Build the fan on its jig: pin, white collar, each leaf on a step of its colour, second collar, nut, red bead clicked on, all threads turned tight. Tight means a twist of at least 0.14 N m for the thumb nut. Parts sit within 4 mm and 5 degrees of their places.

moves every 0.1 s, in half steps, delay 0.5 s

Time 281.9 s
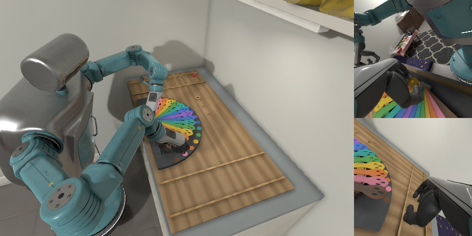C542 R498649365500600500600500505013t517527607i517567608m506543574e447603295 L471662426500600500519500598010t521471606i518437608m507455563e443621511

hold
Lt497489495i502512494
Lt499497499i500503499
Lt500501500i500499500
Lt500502500
Lt499503500i500499499
Lt499503500i500499500
Lt498506501i499494500m500501503
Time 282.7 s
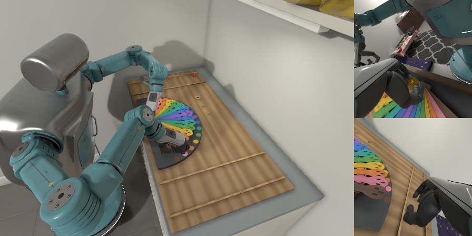C542 R498649365500600500600500505013t517527607i517567608m506543574e447603295 L471662427500600500517500598011t520471606i518436608m507455563e443621511

Lt497506501m500501507
Lt497502500m500502507
Lm500501507
Lt499498499m500500505
hold
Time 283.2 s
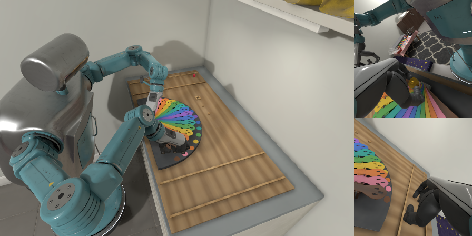C542 R498649365500600500600500505013t517527607i517567608m506543574e447603295 L471662426500600500518500598016t520475607i517434608m507455563e443621511

hold
L500488500i500501500m500500501
L500474500t500497499i501504499m499500500
L500458500t500499499i500502499m500500501
L500448500t500499500
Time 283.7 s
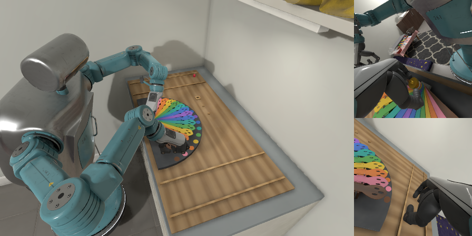C542 R498649365500600500600500505013t517527607i517567608m506543574e447603295 L471662426500600500518500598020t517478607i517428608m507457572e443621511

L500454500i500499500
L500466500
L500482500t500501500
hold
hold
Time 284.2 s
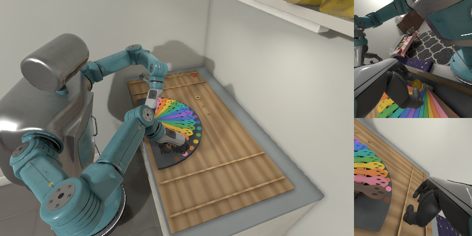C542 R498649365500600500600500505013t517527607i517567608m506543574e447603295 L471657426500600500518500598017t517476606i517431607m506457574e443619511

hold
B500504497
B499515487
B498529473
B498543461
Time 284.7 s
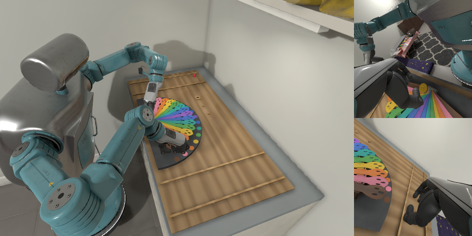C542 R498649365500600500600500505013t517527607i517567608m506543574e447603295 L471649427500600500518500598018t517476606i517430607m507457574e443616510

B499552454
B499557450
B499555451
B498549456
B498539465
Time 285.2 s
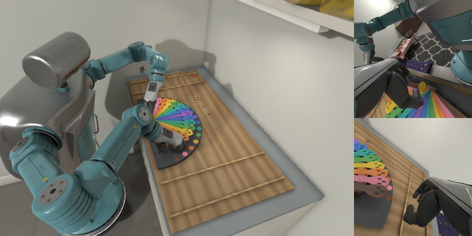C542 R494649366500600500600500500013t517527607i517567608m506543574e442603298 L471649428500600500523500597018t517476606i517430607m507457574e447616513

B499525477
hold
hold
hold
hold
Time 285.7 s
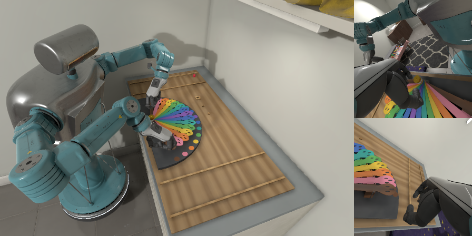C542 R485649372500600500598500481013t517527607i517567608m506543574e419603315 L474649437500600500541500591018t517476606i517430607m507457574e467616525

hold
hold
B500499500
B501492504
B503478511
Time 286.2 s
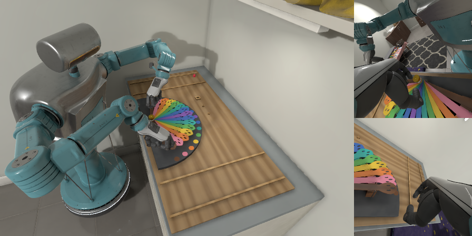C542 R484649371500600500598500479013t517527607i517567608m506543574e417603316 L474649437500600500543500590018t517476606i517430607m507457574e469616525

B505463519
B507452524
B508447527
B509447527
B508451524
B506461519
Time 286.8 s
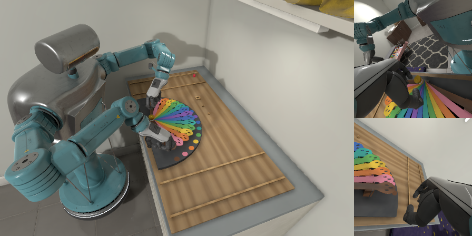C542 R486649367500600499598500483013t517527607i517567608m506543574e421603310 L473649433500600499540501592018t517476606i517430607m507457574e466616520

B503475513
B501490506
hold
hold
hold
